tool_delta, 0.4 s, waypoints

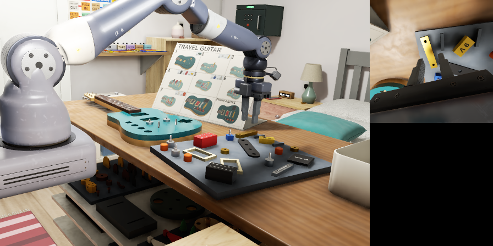R 220 277 1114, 0 100 0, 65 0 -76, 31. Base. Camera 354, 1 26 97, 100 -4 0

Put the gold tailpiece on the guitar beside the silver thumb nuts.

R501499506500500500500
